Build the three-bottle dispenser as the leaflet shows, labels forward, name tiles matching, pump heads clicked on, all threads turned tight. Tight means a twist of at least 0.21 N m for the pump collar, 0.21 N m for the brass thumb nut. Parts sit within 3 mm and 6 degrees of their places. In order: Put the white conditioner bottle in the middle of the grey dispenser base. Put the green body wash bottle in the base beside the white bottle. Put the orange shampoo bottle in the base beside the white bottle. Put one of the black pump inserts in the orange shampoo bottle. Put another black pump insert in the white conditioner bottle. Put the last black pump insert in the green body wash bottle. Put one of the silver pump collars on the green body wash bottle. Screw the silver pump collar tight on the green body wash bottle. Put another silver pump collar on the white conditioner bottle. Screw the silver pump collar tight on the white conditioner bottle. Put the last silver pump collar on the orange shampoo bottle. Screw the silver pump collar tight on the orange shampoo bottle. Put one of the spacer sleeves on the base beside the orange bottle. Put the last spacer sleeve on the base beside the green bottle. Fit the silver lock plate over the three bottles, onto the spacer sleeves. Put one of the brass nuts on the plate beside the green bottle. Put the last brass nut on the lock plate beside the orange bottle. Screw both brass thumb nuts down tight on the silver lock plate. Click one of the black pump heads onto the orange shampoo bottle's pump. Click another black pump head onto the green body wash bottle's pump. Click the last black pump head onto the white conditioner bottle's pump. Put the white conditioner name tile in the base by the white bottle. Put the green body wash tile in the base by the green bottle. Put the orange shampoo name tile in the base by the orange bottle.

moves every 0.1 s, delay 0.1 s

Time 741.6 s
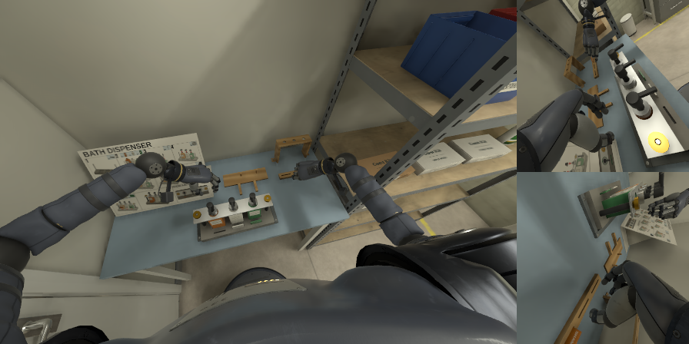C554 R550663361494582557403510476033t515513624i515580626m506543574r490540566l478539560e602615269 L454642329500600500408500460034t515478625i523429626m506429625r490460566l478461560e381585261

Re469520492
Re466518494
Re465516496
R500500501500501499500e464514498
R500500500e464512499
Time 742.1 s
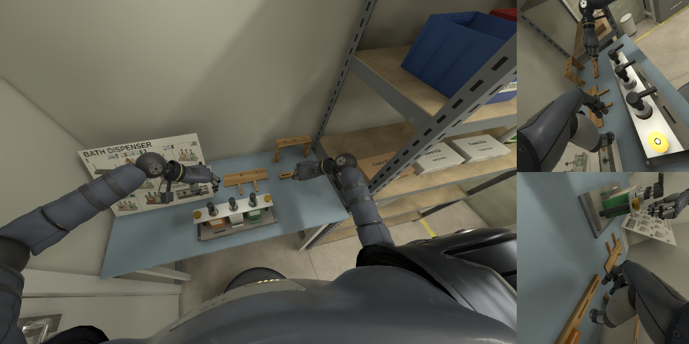C554 R550663361494582557403510476033t515513624i515580626m506543574r490540566l478539560e584625266 L454642329500600500408500460034t515478625i523429626m506429625r490460566l478461560e381585261

Re476507500
hold
hold
hold
R510500509
